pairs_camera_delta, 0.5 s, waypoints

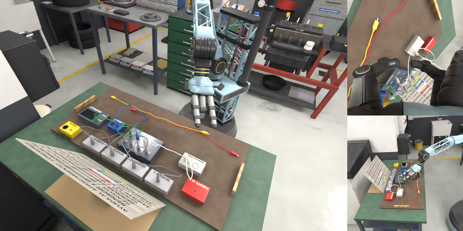R 97 13 790, -7 97 24, 14 24 -96, 23, tips 0 -25 158, 30 122 159, 0 22 160, -30 124 158. Base. Camera 704, 5 -73 -68

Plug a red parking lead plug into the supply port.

position x=+96 y=+42 z=-13 rotation rx=+4.5 ry=+32.4 rz=-16.4 grip=+1 thumb thumb_x=+0 thumb_y=+0 thumb_z=+0 index index_x=+0 index_y=+4 index_z=-3 middle middle_x=+0 middle_y=+0 middle_z=+0 ring ring_x=+0 ring_y=+1 ring_z=-1 | base forward=+0 left=+0 turn_left=+0.0
